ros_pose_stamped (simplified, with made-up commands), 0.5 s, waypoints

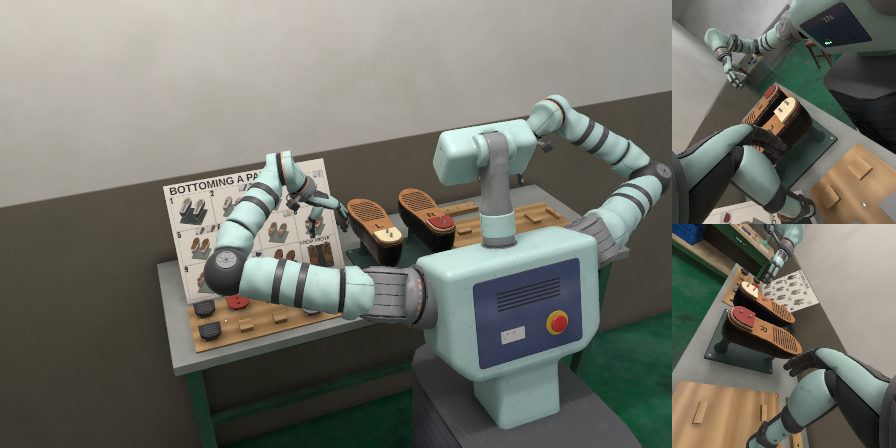R 437 -224 228, 0 0 -100, 57 82 0, 81, tips 12 -10 103, 18 88 104, 3 89 105. L 445 240 179, 0 -1 -100, 0 100 -1, 66, tips 13 0 104, 18 -79 105, 3 -78 105. Base. Camera -710 601 913, 82 -27 -51, -33 -94 -4
right_pose: {position: {x: 0.4366, y: -0.2240, z: 0.2277}, orientation: {x: -0.298, y: -0.955, z: 0.000, w: 0.001}}
right_gripper: {position: 0.0806}
right_thumb: {thumb_x: 0.0123, thumb_y: -0.0102, thumb_z: 0.1033}
right_index: {index_x: 0.0181, index_y: 0.0879, index_z: 0.1043}
right_middle: {middle_x: 0.0030, middle_y: 0.0891, middle_z: 0.1053}
left_pose: {position: {x: 0.4453, y: 0.2398, z: 0.1794}, orientation: {x: 0.000, y: 1.000, z: -0.005, w: 0.001}}
left_gripper: {position: 0.0661}
left_thumb: {thumb_x: 0.0126, thumb_y: 0.0002, thumb_z: 0.1042}
left_index: {index_x: 0.0180, index_y: -0.0786, index_z: 0.1053}
left_middle: {middle_x: 0.0029, middle_y: -0.0785, middle_z: 0.1053}
base: {forward: 0.0000, left: 0.0000, turn_left: 0.000}

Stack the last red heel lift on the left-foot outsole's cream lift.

right_pose: {position: {x: 0.4366, y: -0.2240, z: 0.2276}, orientation: {x: -0.298, y: -0.955, z: 0.001, w: 0.000}}
right_thumb: {thumb_x: 0.0123, thumb_y: -0.0101, thumb_z: 0.1033}
left_pose: {position: {x: 0.4710, y: 0.4156, z: 0.0949}, orientation: {x: -0.001, y: 1.000, z: 0.001, w: 0.001}}
left_gripper: {position: 0.0668}
left_thumb: {thumb_x: 0.0126, thumb_y: 0.0009, thumb_z: 0.1041}
left_index: {index_x: 0.0179, index_y: -0.0791, index_z: 0.1052}
left_middle: {middle_x: 0.0029, middle_y: -0.0786, middle_z: 0.1053}
base: {forward: 0.0000, left: 0.0001, turn_left: 0.000}
